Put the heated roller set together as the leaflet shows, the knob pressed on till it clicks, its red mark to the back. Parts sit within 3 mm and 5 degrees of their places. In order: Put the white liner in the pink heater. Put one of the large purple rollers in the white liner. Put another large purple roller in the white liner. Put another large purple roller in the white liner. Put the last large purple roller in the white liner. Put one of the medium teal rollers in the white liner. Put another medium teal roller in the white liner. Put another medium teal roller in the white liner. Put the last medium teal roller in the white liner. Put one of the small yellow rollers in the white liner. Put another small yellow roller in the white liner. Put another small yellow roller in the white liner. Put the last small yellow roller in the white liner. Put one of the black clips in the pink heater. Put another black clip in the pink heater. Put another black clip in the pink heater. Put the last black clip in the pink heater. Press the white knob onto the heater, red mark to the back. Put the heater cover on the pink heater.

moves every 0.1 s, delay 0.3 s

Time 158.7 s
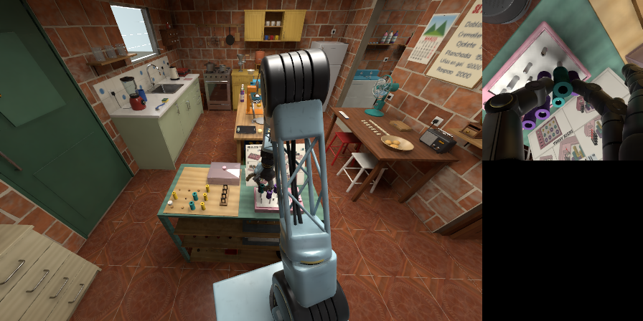C540 R532685408495600506432492573023t500475675i530594677m500522678r470595677e526523336 E485541

R501517500
R500519500
R500519500
R500514499
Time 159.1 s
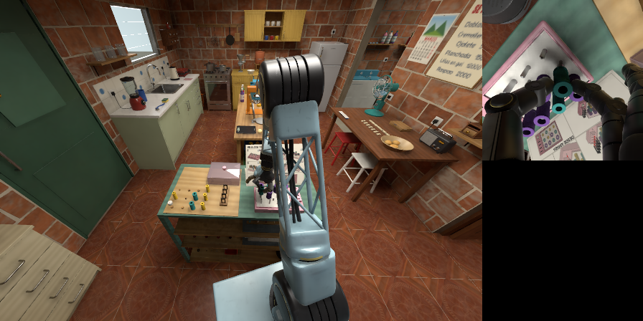C540 R533691408495600506432493573023t500475675i530594677m500522678r470595677e526525340 E485541

R500509499
hold
R500501500
hold
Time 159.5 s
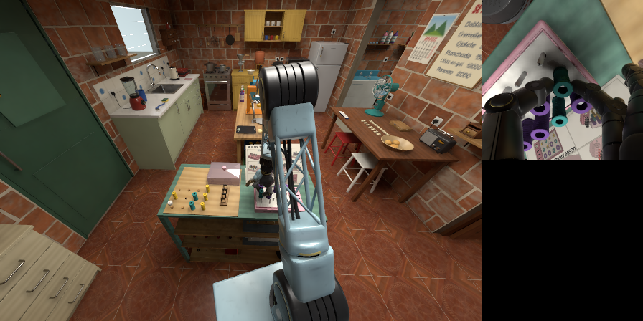C540 R532698408495600506432493573023t500475675i530594677m500522678r470595677e527529345 E485541

hold
R500500500
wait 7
Rt500511497m500482494
Rt500503499m500495499
Rt500499500m500501500
hold
Rt500499500
Rm500500499
R500500500t500497500m500503500
Rt500494500i500511494m500506500r500511494
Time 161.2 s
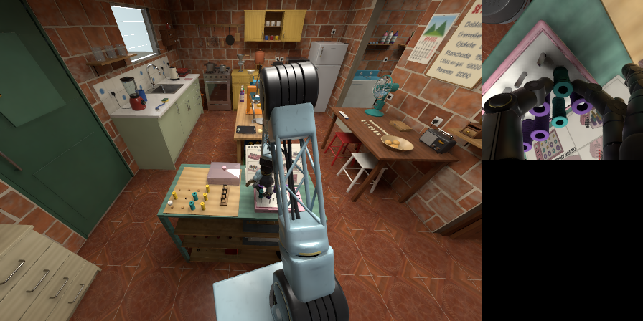C540 R532698408495600506432492573027t500473676i530594677m500524678r470595677e527529346 E485541

Rt500494500i500517491m500506500r500517491
Rt500497500i500517490m500503500r500521487
R500498500i500516489r500517487
R500491500i500514490r500510492
R498482500i500511492r500508493
R492475500i500506495r500505496
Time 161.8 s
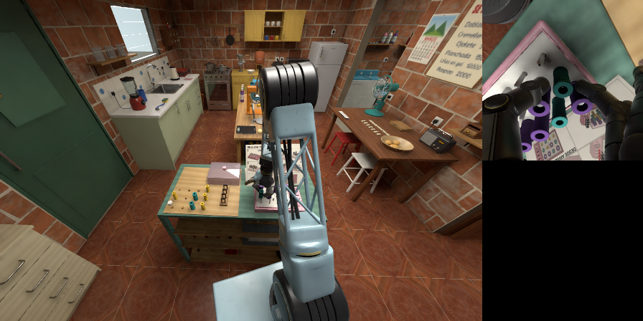C540 R532698408495600506432492573039t500468676i530609669m500530678r470611668e527529346 E485541

R482474500500501500500
R468483501500503500500i500502498
R457494501500503500500
R450502502500503500500
